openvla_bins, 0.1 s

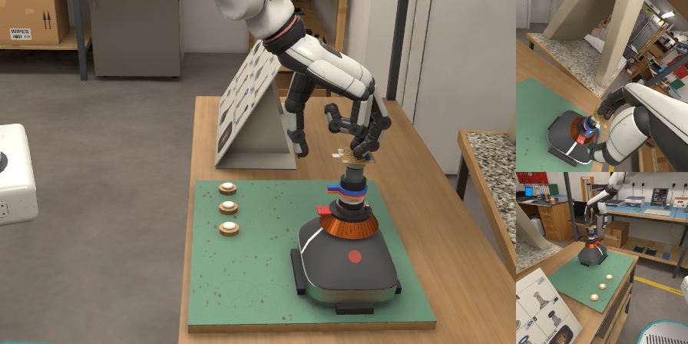R 117 -43 1061, 0 88 47, 100 -3 6, 68, tips 21 20 177, 33 110 177, 9 110 177, -14 57 94, -30 55 85. Base. Camera 720, 3 -89 -46

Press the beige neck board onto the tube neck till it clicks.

128 125 126 128 128 128 136 128 128 128 128 129 128 128 129 129 128 128 128 128 128 128 128 128 128
